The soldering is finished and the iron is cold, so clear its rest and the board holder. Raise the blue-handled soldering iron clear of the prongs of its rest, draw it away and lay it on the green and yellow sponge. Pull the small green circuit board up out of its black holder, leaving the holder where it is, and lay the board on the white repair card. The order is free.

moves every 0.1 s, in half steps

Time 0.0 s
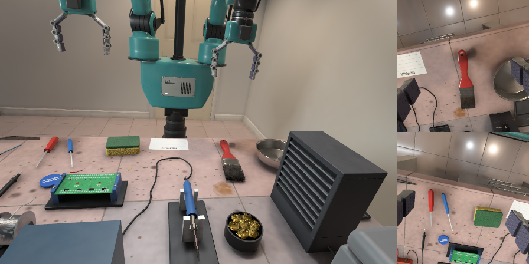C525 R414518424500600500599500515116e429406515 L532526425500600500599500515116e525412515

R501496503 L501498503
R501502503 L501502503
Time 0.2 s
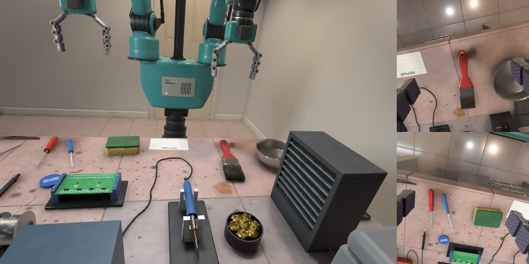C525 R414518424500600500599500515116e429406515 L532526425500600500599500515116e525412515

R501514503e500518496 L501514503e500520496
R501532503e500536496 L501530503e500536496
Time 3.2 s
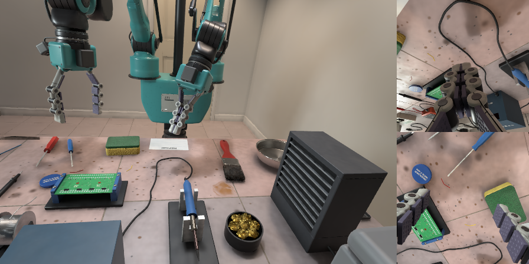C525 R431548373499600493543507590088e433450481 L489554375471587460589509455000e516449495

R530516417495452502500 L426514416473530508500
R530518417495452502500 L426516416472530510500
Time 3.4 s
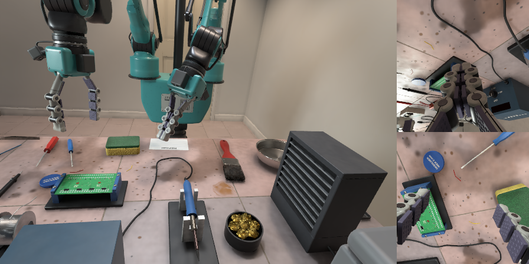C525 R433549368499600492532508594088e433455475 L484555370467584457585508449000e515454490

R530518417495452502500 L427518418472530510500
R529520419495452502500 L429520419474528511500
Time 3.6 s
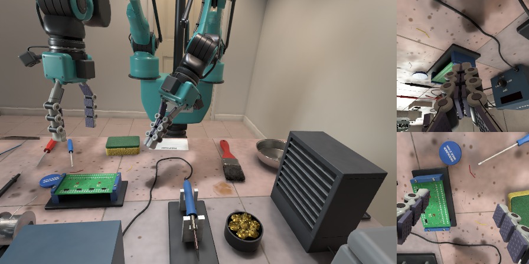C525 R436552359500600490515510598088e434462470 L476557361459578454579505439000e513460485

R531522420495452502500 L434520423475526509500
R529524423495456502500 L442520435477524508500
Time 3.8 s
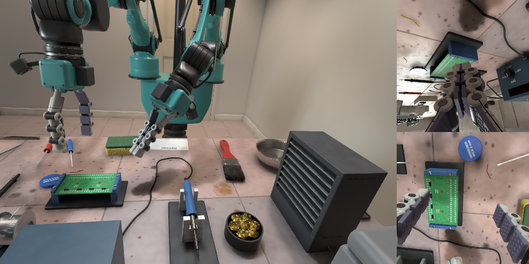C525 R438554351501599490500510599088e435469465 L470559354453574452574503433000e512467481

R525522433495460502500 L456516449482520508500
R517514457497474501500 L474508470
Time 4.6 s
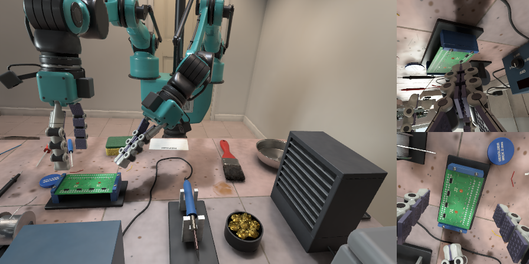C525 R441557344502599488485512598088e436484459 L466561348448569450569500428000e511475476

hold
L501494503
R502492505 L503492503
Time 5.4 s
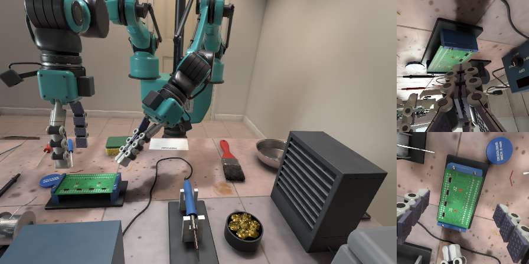C525 R441556344502599488485512598088e436482459 L466561349448569450569500428000e511474476

R522514500 L498504495
R542532498 L495512487
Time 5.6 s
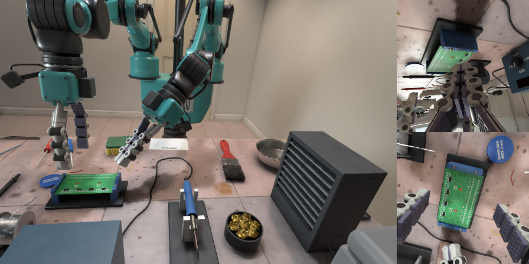C525 R441557344502599488485512598088e437483459 L466561348448569450569500428000e511475476

R550550494 L492520482
R542558493500502500500 L493522484
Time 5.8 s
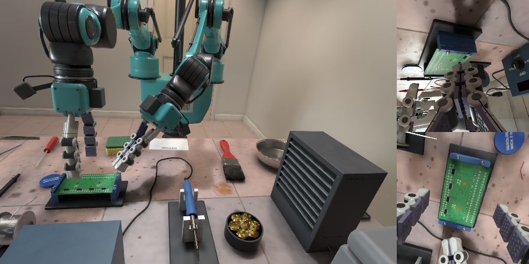C525 R447563343502599488485512598088e439486458 L465563346448569451569500428000e511478475

R526554495 L495520491
R512546498 L499518497501502498500
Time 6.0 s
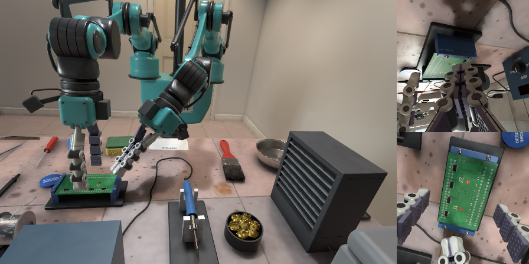C525 R449568343502599488486512598088e440490457 L464565345448569451569500428000e510480474

R504534500 L500514500
R503524499500500500460 L502512501
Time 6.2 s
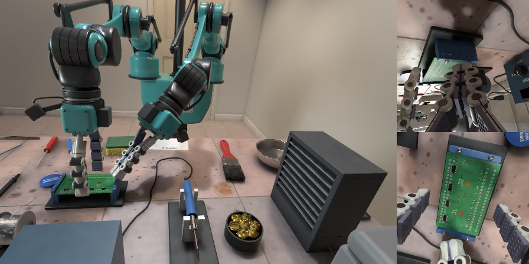C525 R449571342502599488486512598088e440492457 L464567345448570451568500427000e510482473

R502514501500500500460 L502514501
R501504503500500500460 L501518503
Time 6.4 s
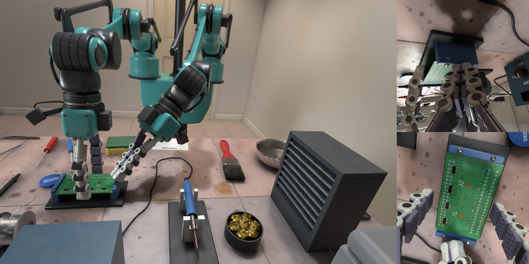C525 R449572342502599488486512598068e440494456 L464568345448570451568500427000e510483473

R503498503498500499460
R502496501498500499490 L501514503
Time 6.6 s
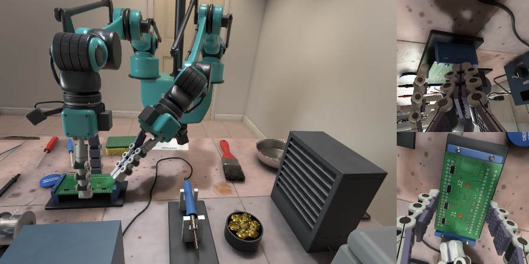C525 R449572343502599488486512598063e440494456 L464568345447569451568500427000e510483473

R502498501498500499490 L501512503501500498500
R502498501498500499490
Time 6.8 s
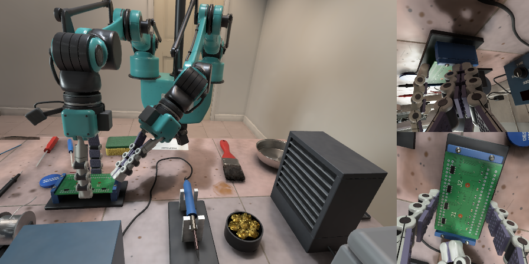C525 R449572343502599488486512598063e440495456 L464568345447569450568500427000e511483473

hold
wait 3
R502490501
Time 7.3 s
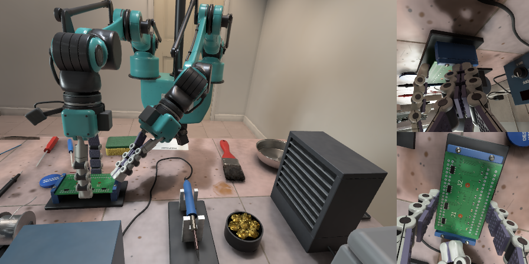C525 R449572343502599488486512598063e440495456 L464568345447569450569500427000e511483473

R502484501
R497476501
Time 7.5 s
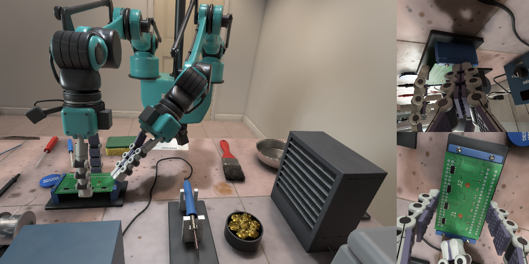C525 R449571342502599488486512598063e440494456 L464568345447569450569500427000e511483473

R493474501
R487472499
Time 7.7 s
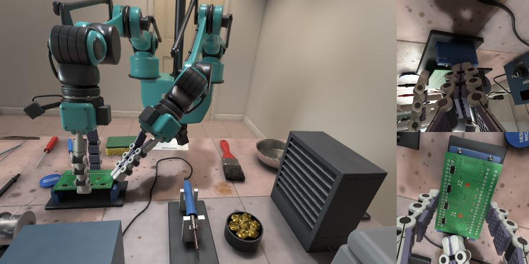C525 R448569342502599488486513598063e440492456 L464568345447569450569500427000e511483473

R484468498 L501510503
R484460498 L501498503
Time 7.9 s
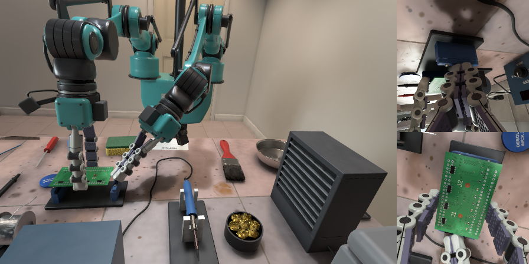C525 R447567342502599488486512598063e439492456 L464568345447569450569500427000e511483473

R489456500 L501488503
R493464501 L501486503
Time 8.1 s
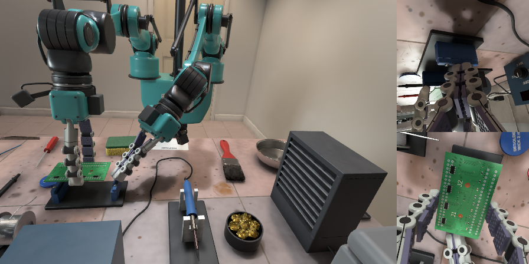C525 R446563342502599488486512598063e439491457 L464568345448570451568500427000e510483473

L501486503
hold
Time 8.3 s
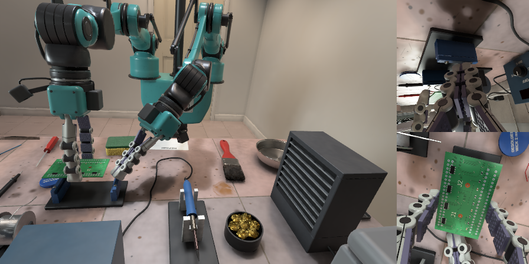C525 R446562342502599488486512598063e438490457 L464567345448570451568500427000e510482473

hold
hold
hold
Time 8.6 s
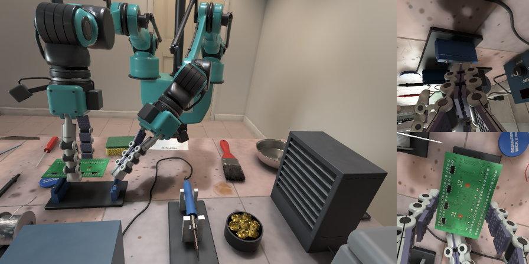C525 R446562342502599488486512598063e438490457 L464567345448570451568500427000e510482473

hold
R511492520 L530476523
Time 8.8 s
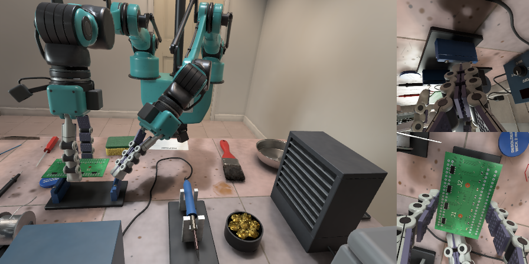C525 R446562342502599488486512598063e438490457 L464567345448570451568500427000e510482473

R522486537502500501500 L559458546
R537480563504500502500 L585446567
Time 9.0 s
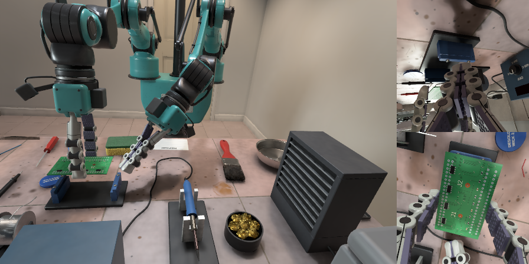C525 R447561344502599488486512598063e439485459 L468564348448570451569500427000e512477475

R548476582 L594448575500504500500
R557482597506500502500 L596456576502510496500
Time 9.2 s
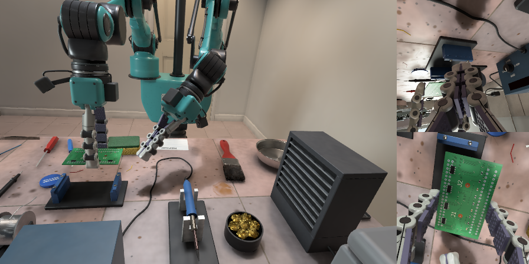C525 R452559352501599489486511598063e440476462 L478559356448570451568500426000e516469479

R563488606506500500500 L599460575504516495540
R567494612508500501500 L600462578505520493540
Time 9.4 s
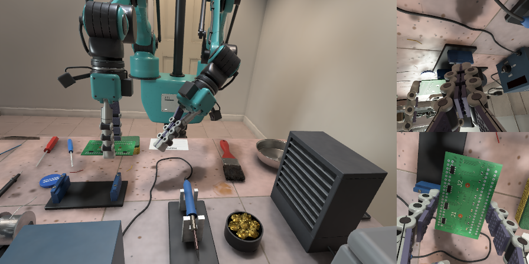C525 R457559361501600490486510599063e443467468 L486556362447571454564499423000e520463483

R568498614 L600462578505522493540
R569502617508500501500 L599462580506522492540
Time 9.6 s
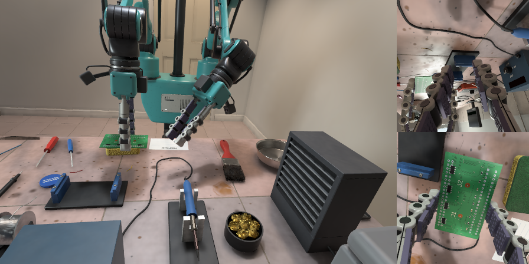C525 R462559368501600491486509599063e445460473 L493554367446572458561499420029e524458486

R567504616508502501500 L599462580506522492540
R568506614509502499500 L597462579506524492540
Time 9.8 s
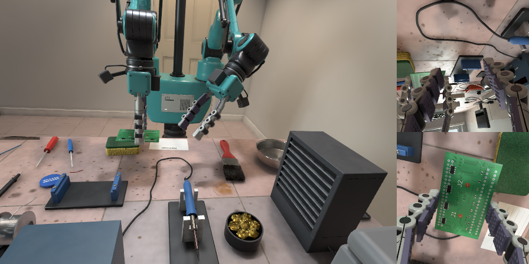C525 R469560381500600494486506599063e447454478 L503550376445575463554498416069e528454490

R568506614 L600462578506524492540
R566512613506500500500 L600462578506524492535
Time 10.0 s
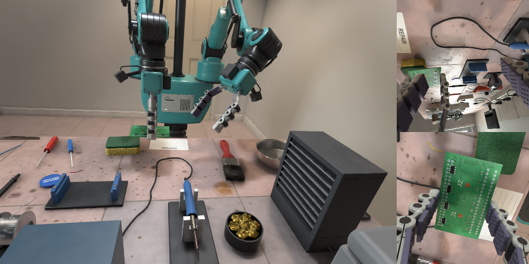C525 R473560388500600495487505599063e449450482 L510548380444576467549498413098e531451493

R565520611506500500500 L600462578506522492500
R558538597508500501500 L596462576505522493500
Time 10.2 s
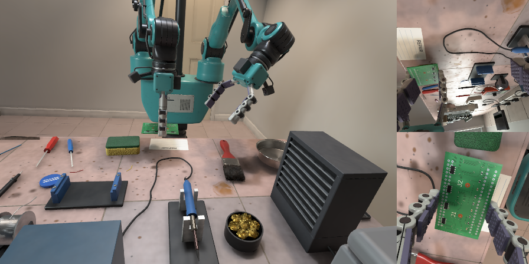C525 R480563400500600497487503599063e451447486 L520544389444578473542499409116e534448497

R547556580 L592464572505520493500
R529566551506500500500 L580470563505518493500
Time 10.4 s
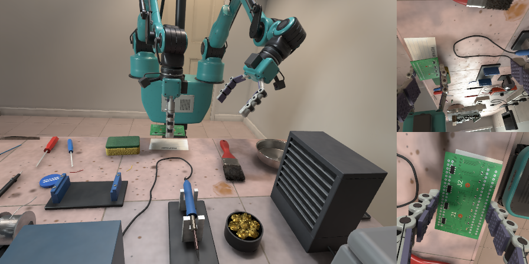C525 R484568406500600498487502599063e454447487 L528541395444580477537499407116e537446500

R514568525 L565476553505516493500
R505556509 L540482534
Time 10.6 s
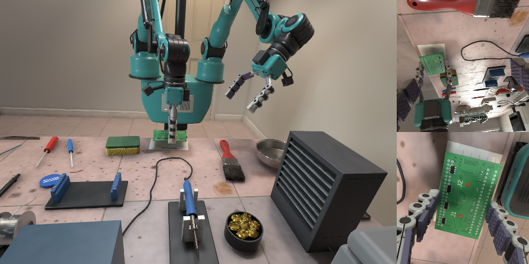C525 R485574408499600500487500599063e455449485 L534539399444581480533499405116e539445502

R501542503
R499522502
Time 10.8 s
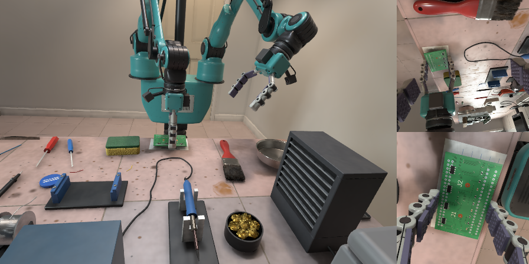C525 R485578408500600500487500599063e456452483 L535539400445581481531500405116e539444503

R497508501
hold
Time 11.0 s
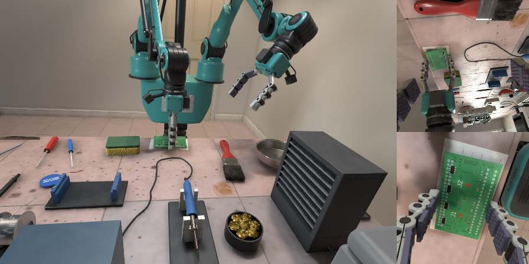C525 R485578408500600500487500599063e457452482 L535538400445581481531500405116e539444503

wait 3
L496498500
R499498502
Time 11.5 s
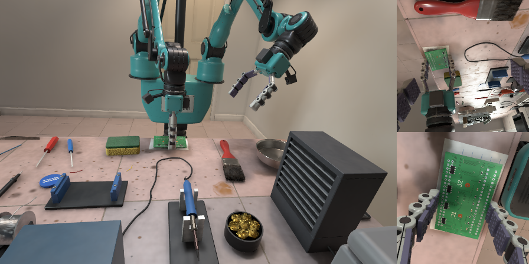C525 R485578408500600500487500599063e457452482 L535539400445581482531500405116e539444503

L496498500
hold
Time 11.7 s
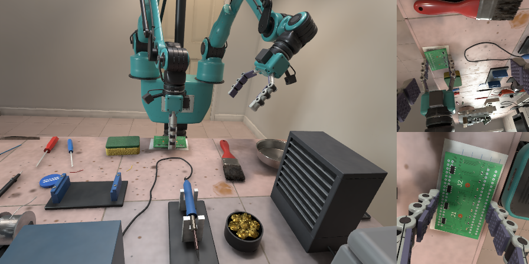C525 R485578408500600500487500599063e457452482 L535539400445581482531500405116e539444503

hold
hold
R499498502500500500520
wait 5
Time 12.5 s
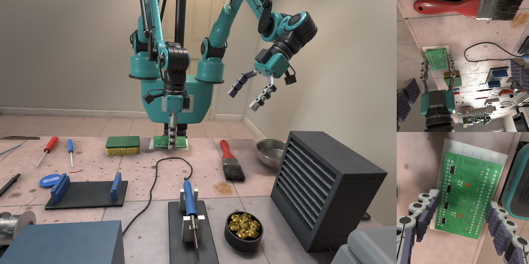C525 R485578408499600500487500599063e457452482 L535539400445581482531500405116e539444503

hold
hold
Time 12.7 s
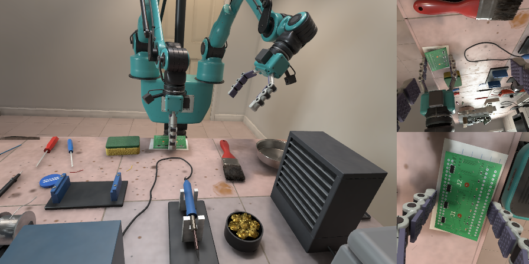C525 R485579408500600500487500599082e457452482 L535539400445581482531500405116e539444503

hold
hold
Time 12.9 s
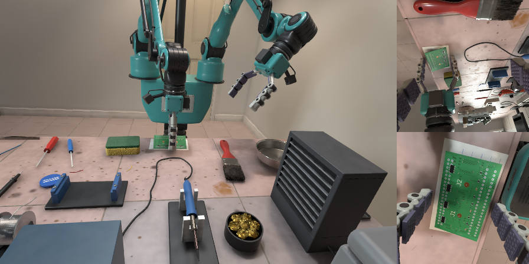C525 R485579408500600500487500599083e457452482 L535539400445581482531500405116e539444503

R497482501499504497500
R498454499498510495500
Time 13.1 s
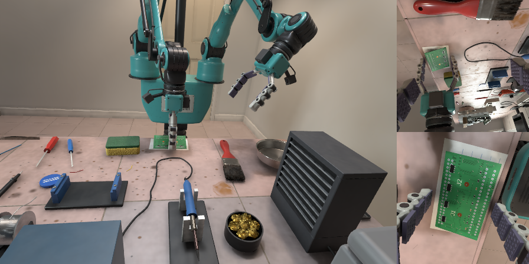C525 R485578408500600500487500599083e457452483 L535539400445581482531500405116e539444503

R500430494495520491500
R505422483490532487500
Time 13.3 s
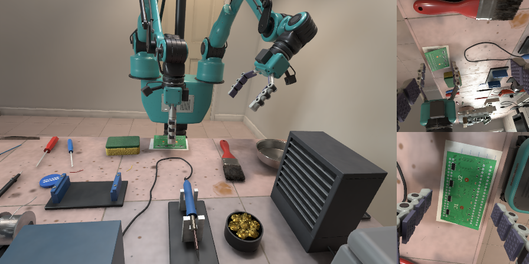C525 R486571407503600498494502600083e455449485 L535539400445581482531500405116e539444503

R507430468488540487500
R510440454487542484500
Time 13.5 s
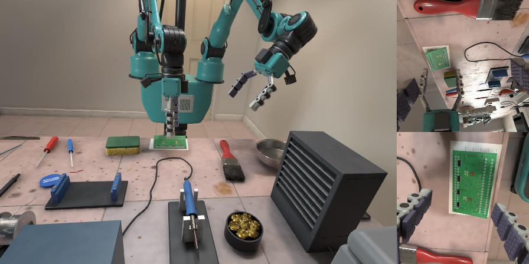C525 R486565404506600494507506600083e453446488 L535539400445581482531500405116e539444503

R511450442487544484463
R512458434487544484500
